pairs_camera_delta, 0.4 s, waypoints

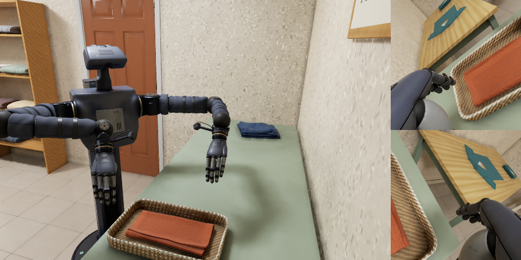R -286 212 905, 0 96 27, 28 26 -93, 96, tips 15 -12 123, 21 106 124, 4 106 126, -13 107 122, -28 104 102. L 66 171 1038, -1 98 20, 25 -19 95, 96, tips 15 12 123, 21 -106 124, 4 -106 126, -13 -107 121, -28 -105 102. Base. Camera 691, 2 -94 -33

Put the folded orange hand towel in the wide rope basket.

R: position x=-16 y=-1 z=+0 rotation rx=+0.4 ry=-3.2 rz=-0.8 thumb thumb_x=+0 thumb_y=+0 thumb_z=+0 index index_x=+0 index_y=+0 index_z=+0 middle middle_x=+0 middle_y=+0 middle_z=+0 ring ring_x=+0 ring_y=+0 ring_z=+0 little little_x=+0 little_y=+0 little_z=+0 | L: position x=+14 y=-18 z=+49 rotation rx=+0.1 ry=-4.0 rz=+0.0 thumb thumb_x=+0 thumb_y=-1 thumb_z=+0 index index_x=+0 index_y=+0 index_z=-1 middle middle_x=+0 middle_y=+0 middle_z=+0 ring ring_x=+0 ring_y=+0 ring_z=+0 little little_x=+0 little_y=+1 little_z=+0
